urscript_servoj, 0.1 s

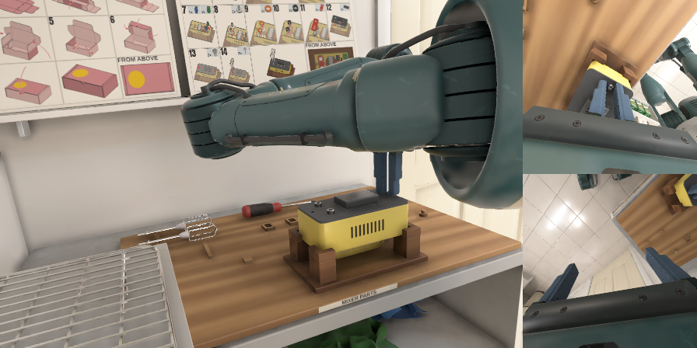R joints 133 15 -101 81 -50 98 -115, 416 -27 1236, 0 0 -100, 0 100 0, 110. L joints 80 63 -70 126 -88 101 20, 361 245 1015, 0 0 -100, -67 -74 0, 13. Torso joints 411. Base. Camera -270 352 1213, 95 18 -25, 16 -98 -9
servoj([2.3150, 0.2548, -1.7578, 1.4087, -0.8655, 1.7074, -2.0075]) # right
rq_move(0) # right
servoj([1.3899, 1.0980, -1.2279, 2.1956, -1.5305, 1.7655, 0.3494]) # left
rq_move(224) # left
set_torso([0.411])
set_base([0.000, 0.000, 0.0000])

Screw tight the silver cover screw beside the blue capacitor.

servoj([2.3162, 0.2544, -1.7572, 1.4065, -0.8648, 1.7091, -2.0084]) # right
servoj([1.4122, 1.1013, -1.2510, 2.1988, -1.5235, 1.7562, 0.8759]) # left
set_base([0.000, 0.000, -0.0002])
